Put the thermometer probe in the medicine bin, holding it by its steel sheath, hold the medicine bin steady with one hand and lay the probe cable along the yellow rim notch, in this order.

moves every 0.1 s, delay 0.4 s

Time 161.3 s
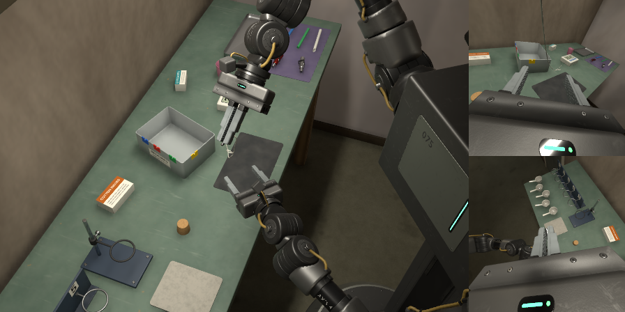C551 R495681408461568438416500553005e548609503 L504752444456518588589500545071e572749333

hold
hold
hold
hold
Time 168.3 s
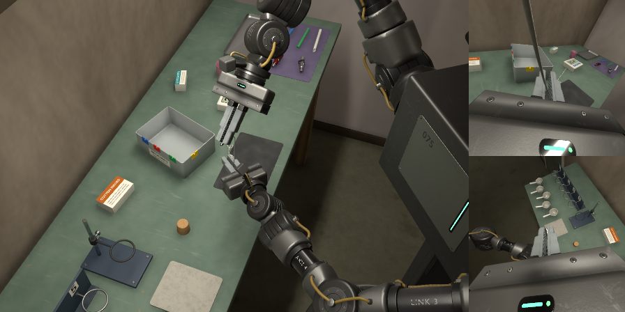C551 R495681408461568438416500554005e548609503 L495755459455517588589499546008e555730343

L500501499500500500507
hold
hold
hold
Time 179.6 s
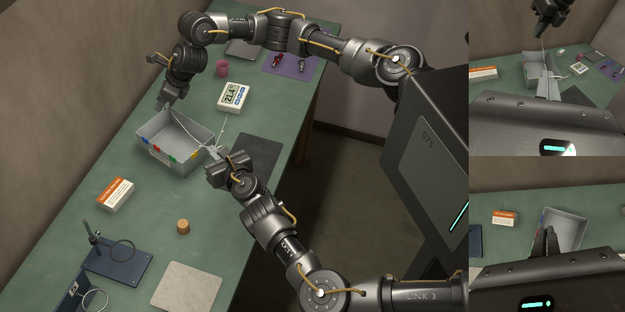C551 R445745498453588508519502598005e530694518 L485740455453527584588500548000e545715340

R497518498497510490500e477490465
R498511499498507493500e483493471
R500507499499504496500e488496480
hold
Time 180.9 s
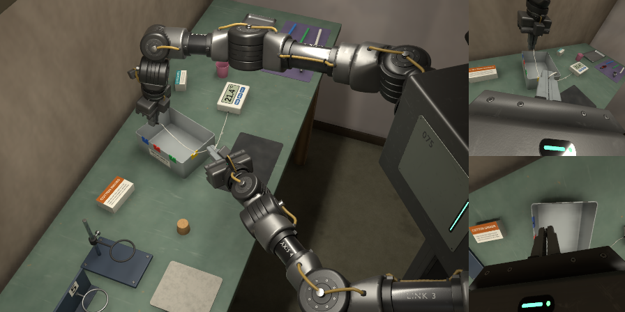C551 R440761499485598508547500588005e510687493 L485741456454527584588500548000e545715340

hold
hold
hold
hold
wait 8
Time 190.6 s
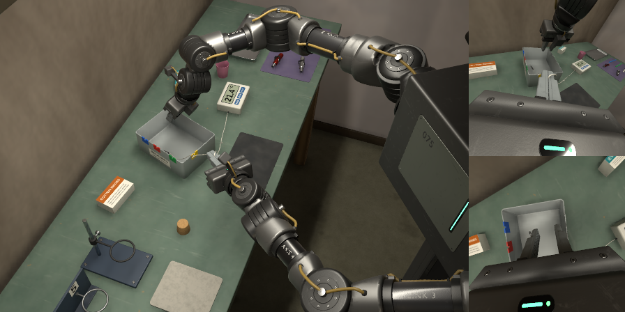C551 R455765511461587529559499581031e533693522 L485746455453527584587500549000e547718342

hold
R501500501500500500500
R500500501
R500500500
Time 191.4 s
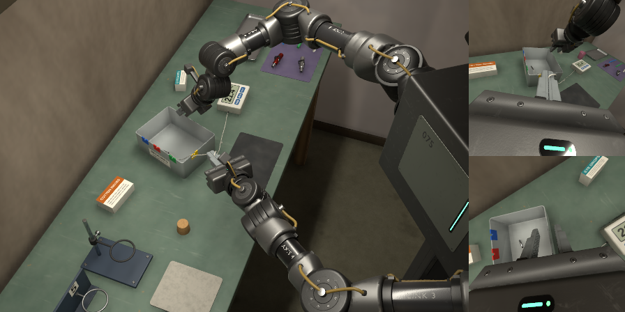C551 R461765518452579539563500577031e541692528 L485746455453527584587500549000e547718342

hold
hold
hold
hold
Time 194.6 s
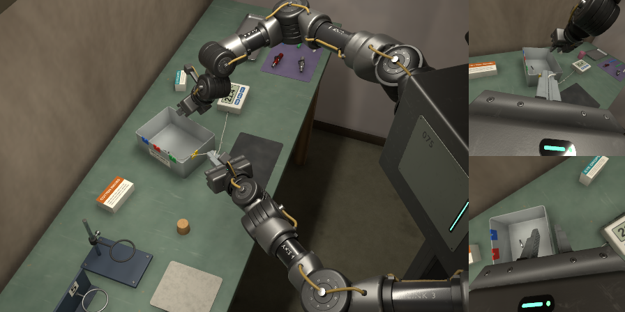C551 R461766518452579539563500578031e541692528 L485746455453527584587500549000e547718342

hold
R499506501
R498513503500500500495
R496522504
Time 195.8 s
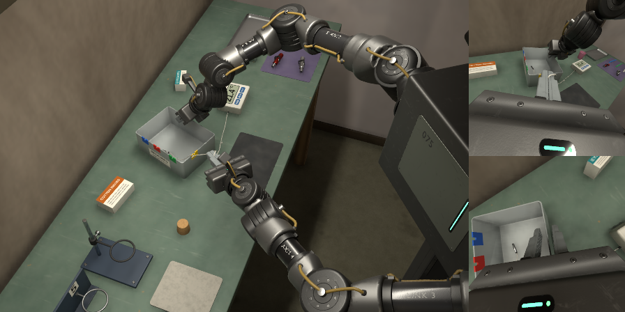C551 R459777520453579539563500577022e540696526 L485746455453527584587500549000e547718342

R500499500500500500495
hold
R501500500500500500497
hold
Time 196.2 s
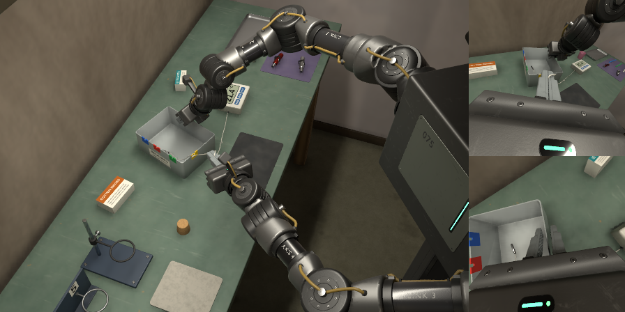C551 R459778520453579539563500577017e540697526 L485746455453527584587500549000e547718342

R500500499500500500497
hold
hold
hold
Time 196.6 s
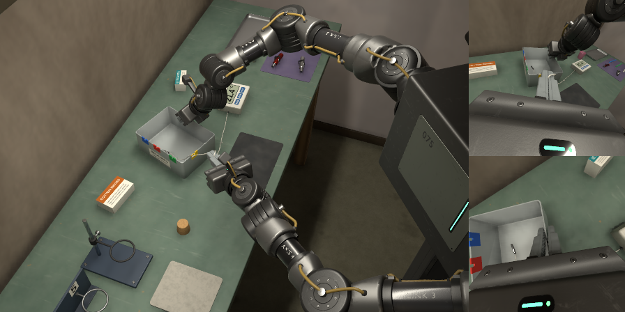C551 R459778520453579539563500577008e540697526 L485746455453527584587500549000e547718342

R500499500500500500497
hold
hold
R500499500500500500505
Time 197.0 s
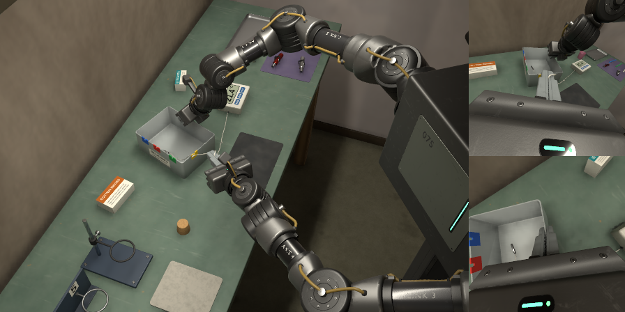C551 R459778520453579539563500577003e540697526 L485746455453527584587500549000e547718342

hold
hold
hold
hold
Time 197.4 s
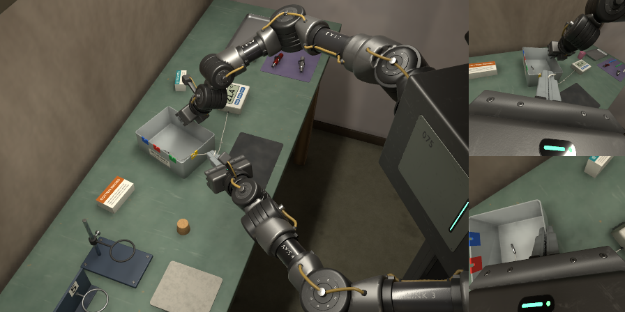C551 R459778520452579539563500578002e540697526 L485746455453527584587500549000e547718342

hold
hold
hold
hold
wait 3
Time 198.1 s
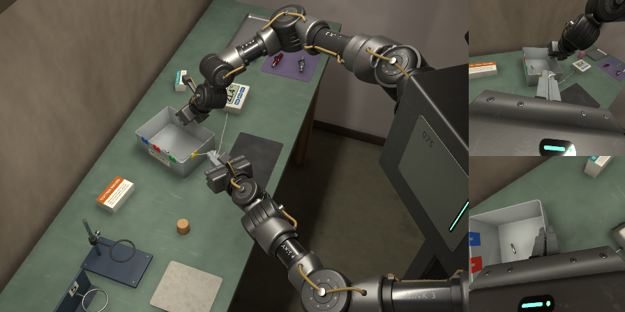C551 R458778520452579539563500578002e540697526 L485746455453527584587500549000e547718342

hold
hold
hold
hold
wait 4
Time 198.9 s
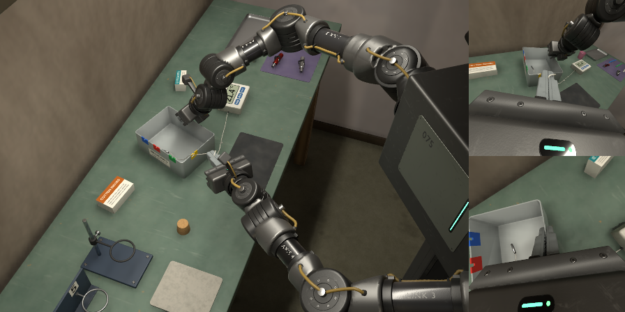C551 R459778520453579539563500577002e540697526 L485746455453527584587500549000e547718342

hold
hold
hold
hold
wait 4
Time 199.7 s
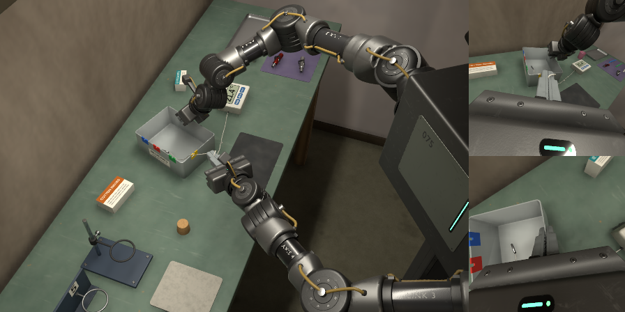C551 R459778520453579539563500577002e540697526 L485746455453527584587500549000e547718342

hold
hold
hold
hold
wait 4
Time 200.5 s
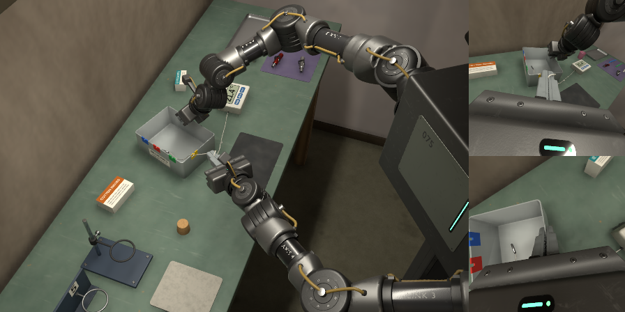C551 R458778520453579539563500578002e540697526 L485746455453527584587500549000e547718342

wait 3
Le498497499
Le496492499
Le494489499
L505503500499500499500
L512509499497501498500
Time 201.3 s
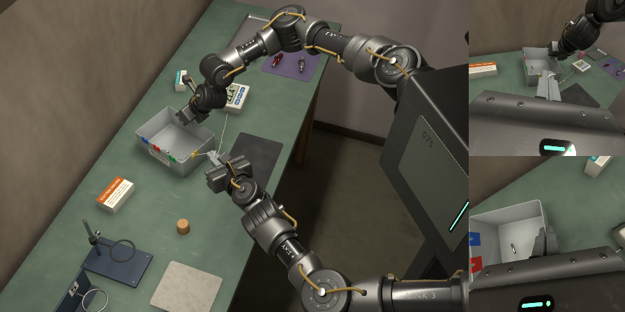C551 R458778520453579539563500577002e540697526 L485746455453527584587500549000e547718342

L518513499495501497500
L522516499494502497500
L525517502495502498500
L526517504497503498500
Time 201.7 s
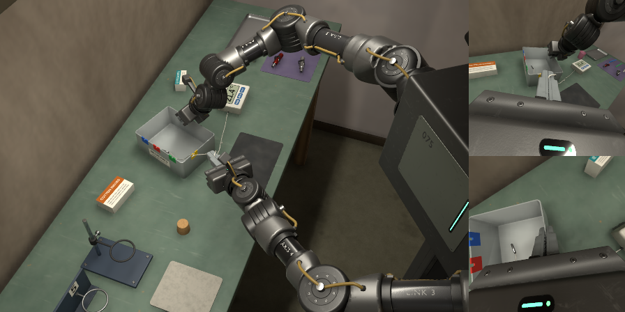C551 R458778520452579539563500578002e540697526 L486747456453528584587500549000e545715341

L526515508499503499500
L525514510501503500500
L525512514503503501500
L524511515504503502500
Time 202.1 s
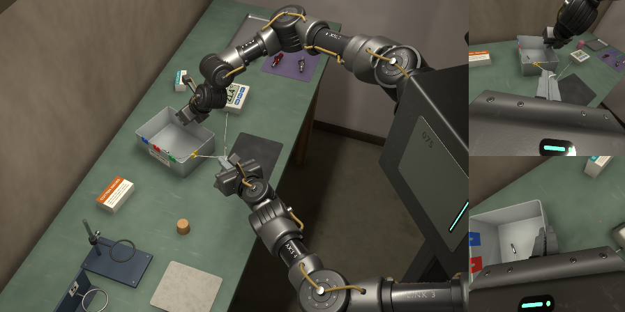C551 R458778520453579539563500577002e540697526 L493753455456535583588500547000e545716339

L521510514505503503500
L517508511504502502500
L510505507503501501500
hold
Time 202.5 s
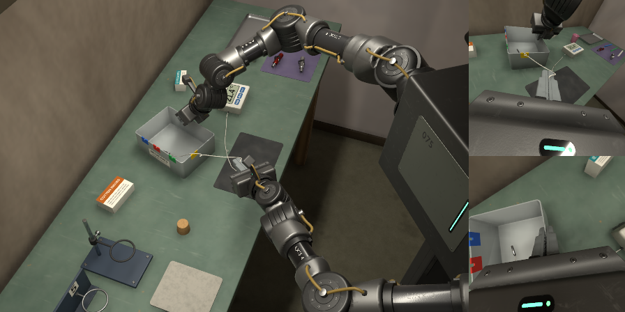C551 R458778520453579539563500578002e540697526 L503758459459534585590500544000e548721341

hold
L501500500
hold
hold
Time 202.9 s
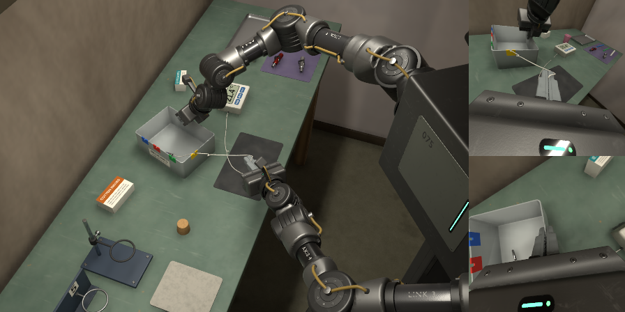C551 R459778520453579539563500578002e540697526 L510762464461528587591500541000e552727344

hold
hold
hold
hold
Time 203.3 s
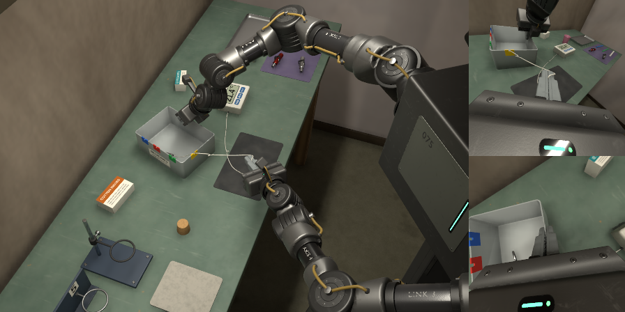C551 R458778520452579539563500578002e540697526 L510762464461528588591500541000e552727344

hold
hold
hold
hold
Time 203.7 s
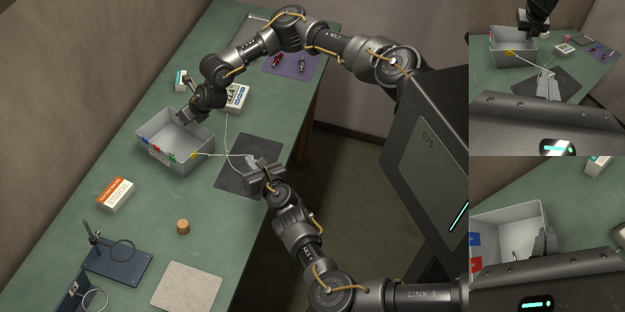C551 R459778520453579539563500578002e540697526 L510762465461528588591500541000e552727344

hold
hold
hold
hold
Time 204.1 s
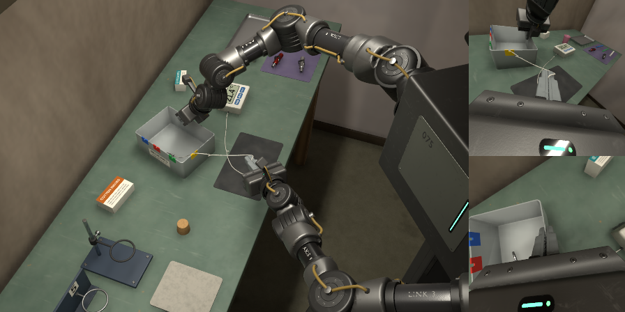C551 R459778520453579539563500577002e540697526 L510762465461528588591500541000e552727344

hold
hold
hold
L496506495498499499500
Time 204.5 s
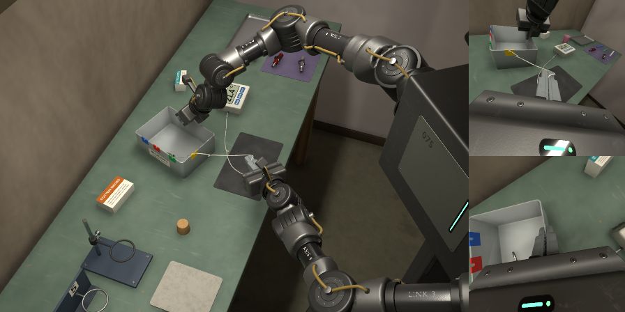C551 R459778520453579539563500577002e540697526 L510762465461528588591500541000e552727344

L491512490496497498500
L487519485495496497500
L485522483494495496500
L484525482493495496500
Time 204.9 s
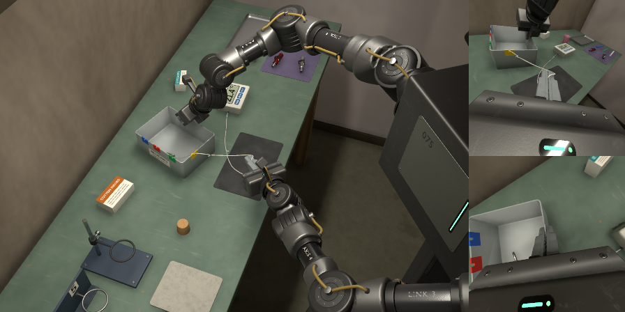C551 R459778520453579539563500578002e540697526 L510762464461529588591500541000e552727344

L483524482492495497500
L484525482492495496500
L484523483493495496500
L487520485494496497500
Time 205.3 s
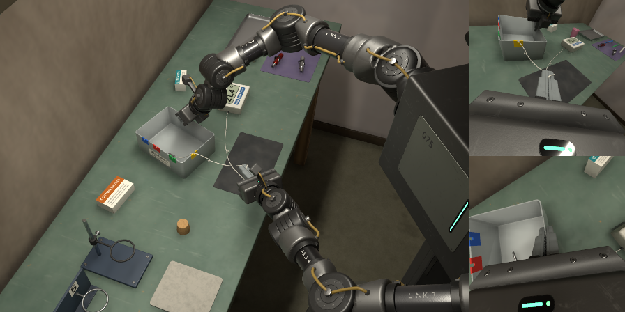C551 R459778520453579539563500577002e540697526 L505770459458537583589499546000e552727343

L490515489495497498540
L495508493
L498503497
hold
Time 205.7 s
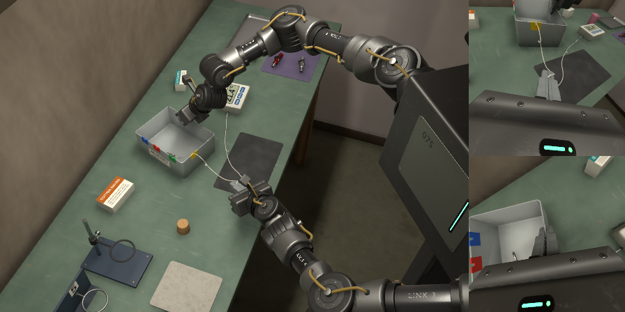C551 R459778520453579539563500578002e540697526 L499778453455546576586499551000e552726343

hold
hold
hold
hold
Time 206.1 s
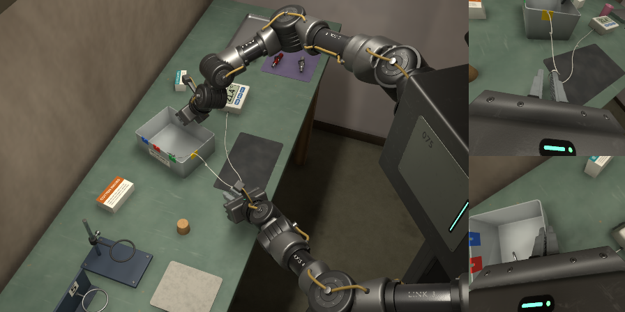C551 R458778520452579539563500578002e540697526 L496782450454550573584500554022e552726344

hold
R501500499500500500528 L504500495498500498500
L507500490496500497500
L510499483493500496500
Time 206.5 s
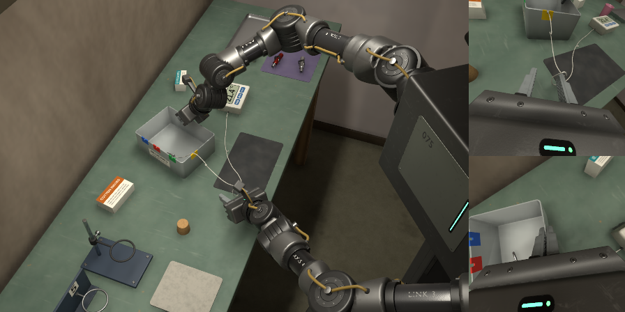C551 R459778520453579539563500578002e540697526 L496782450454550573584500554040e552726344

L512499480492500495500
L513496478492500495500
R500499500 L514493478492500495500
R501493499 L515484476494500496500
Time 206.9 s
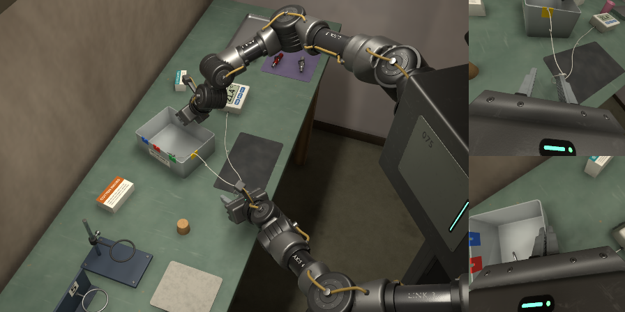C551 R459778520452579539563500577008e540697526 L498783448455553572584500554040e551726342

R502486498 L517476474495500496500
R505475496 L517471472496500497500
R507466495 L517469473497500498500
R510458493500498500500 L514475479498500499500
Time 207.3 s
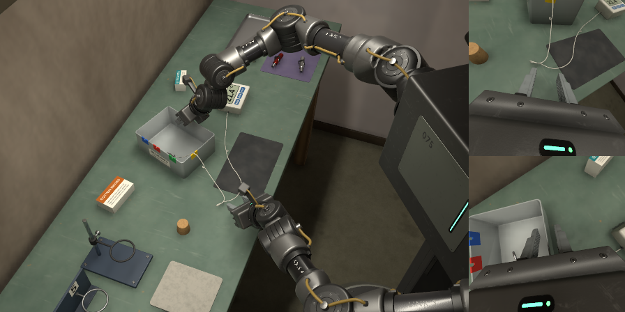C551 R459778520453579539563500578030e540697526 L503780439459564565584500554040e547721332

R513456491500496500500 L509484486498500499500
R515459492501495501500 L504492494
R514466493501495501500
R510476494500496500500
